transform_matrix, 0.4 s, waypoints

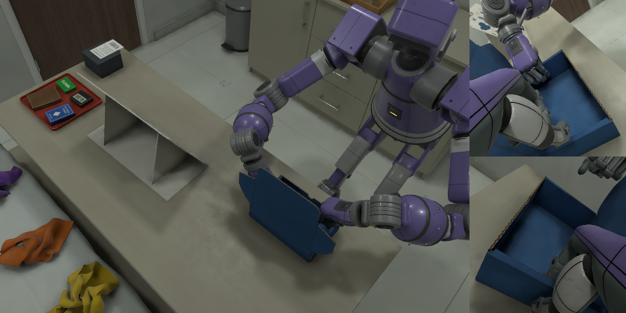R 527 -93 36, 0 0 -100, 1 100 0, 5, tips 15 21 124, 21 41 122, 6 42 123, -12 45 121. L 507 115 127, 0 -1 -100, -12 99 -1, 0, tips 33 -40 121, 21 -42 104, 5 -41 93, -9 -34 78. Base. Camera 1121 340 1121, -45 -45 -77, -73 69 3
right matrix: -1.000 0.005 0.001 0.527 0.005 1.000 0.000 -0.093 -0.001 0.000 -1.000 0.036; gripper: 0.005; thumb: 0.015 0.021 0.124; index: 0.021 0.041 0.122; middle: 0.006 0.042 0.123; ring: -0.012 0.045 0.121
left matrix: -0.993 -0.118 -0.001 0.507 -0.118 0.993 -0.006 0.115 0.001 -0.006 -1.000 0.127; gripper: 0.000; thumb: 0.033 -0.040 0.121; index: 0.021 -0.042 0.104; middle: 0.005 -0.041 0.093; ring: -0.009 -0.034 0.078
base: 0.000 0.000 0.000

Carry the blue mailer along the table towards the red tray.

right matrix: -1.000 0.006 0.000 0.527 0.006 1.000 0.003 -0.093 0.000 0.003 -1.000 0.035; gripper: 0.000; thumb: 0.017 0.035 0.121; index: 0.020 0.038 0.121; middle: 0.005 0.037 0.119
left matrix: -0.993 -0.118 -0.001 0.507 -0.118 0.993 -0.006 0.115 0.002 -0.006 -1.000 0.127; gripper: 0.096; thumb: 0.015 0.013 0.123; index: 0.021 -0.106 0.124; middle: 0.004 -0.106 0.126; ring: -0.012 -0.100 0.122
